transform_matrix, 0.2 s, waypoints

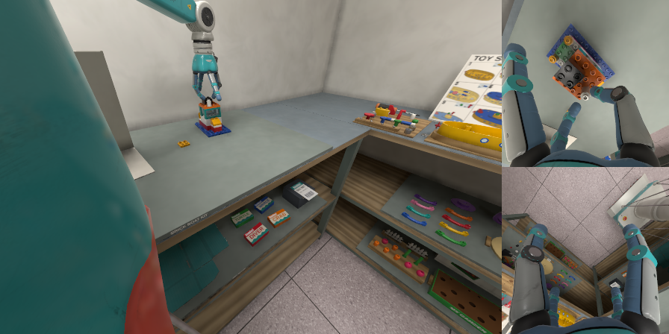R 456 -360 299, 0 0 -100, 1 100 0, 126, tips 0 -73 123, 72 0 123, 0 72 123, -72 0 123. L 412 672 143, -1 2 -100, 100 -9 -2, 23, tips 0 18 123, 93 0 111, 0 -19 123, -95 0 110. Base. Head 52 34. Camera 131 69 275, 51 65 -57, 78 -62 0
right matrix: -1.000 0.009 -0.003 0.456 0.009 1.000 -0.003 -0.360 0.003 -0.003 -1.000 0.299; gripper: 0.126; thumb: 0.000 -0.073 0.123; index: 0.072 0.000 0.123; middle: 0.000 0.072 0.123; ring: -0.072 0.000 0.123
left matrix: 0.091 0.996 -0.015 0.412 0.996 -0.090 0.017 0.672 0.016 -0.016 -1.000 0.143; gripper: 0.023; thumb: 0.000 0.018 0.123; index: 0.093 0.000 0.111; middle: 0.000 -0.019 0.123; ring: -0.095 0.000 0.110
base: 0.000 0.000 0.000
head: 0.901 0.602

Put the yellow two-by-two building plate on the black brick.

right matrix: -1.000 0.000 -0.002 0.456 0.000 1.000 0.000 -0.360 0.002 0.000 -1.000 0.299
left matrix: 0.091 0.996 -0.016 0.408 0.996 -0.090 0.020 0.671 0.018 -0.018 -1.000 0.165; gripper: 0.031; thumb: 0.000 0.023 0.123; index: 0.094 0.000 0.110; middle: 0.000 -0.023 0.123; ring: -0.096 0.000 0.109
head: 0.883 0.604
